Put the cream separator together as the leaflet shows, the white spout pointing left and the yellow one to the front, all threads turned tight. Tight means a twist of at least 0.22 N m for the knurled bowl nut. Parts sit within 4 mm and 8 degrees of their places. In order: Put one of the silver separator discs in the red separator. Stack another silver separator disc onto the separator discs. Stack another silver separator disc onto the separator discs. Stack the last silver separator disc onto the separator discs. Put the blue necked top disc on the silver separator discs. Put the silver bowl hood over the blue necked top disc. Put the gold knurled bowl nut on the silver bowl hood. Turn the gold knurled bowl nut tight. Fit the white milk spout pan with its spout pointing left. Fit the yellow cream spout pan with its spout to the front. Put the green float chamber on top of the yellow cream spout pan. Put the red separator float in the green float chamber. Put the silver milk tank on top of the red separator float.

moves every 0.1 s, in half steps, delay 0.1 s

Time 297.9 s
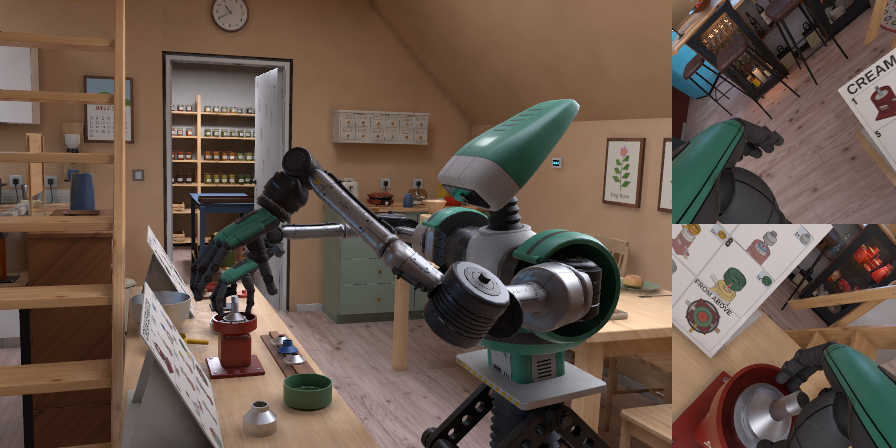C507 R439606659500600500409499458059t515509625i524583626m507583626r490541560l478540555e541556691 L461556503500600500597500526096t515512623i521394624m504394625r487393622l472396602e547552470

R527416502500510500500r500500503
R548436503502516499500l500500502
R569472507499520498500r500500502
R583508508499522498500r499500502l500500501
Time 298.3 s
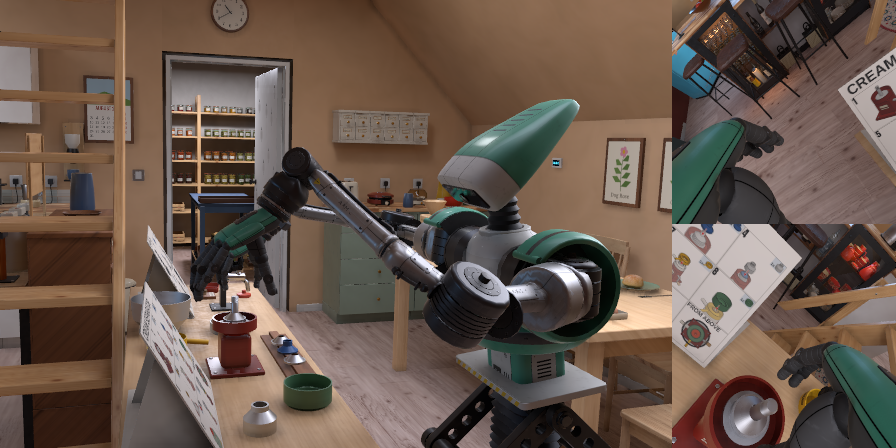C507 R444589659499600500407500464068t515505625i524588626m507589626r490541563l478540557e546555693 L461556503500600500597500526096t515512623i521394624m504394625r487393622l472396602e547552470

R589548509500522500500r500499503l501499502
R587576507502522499500r500500502l501500501e590520518
R579594506500518497500r500499501l501499501
R568602505500514500500
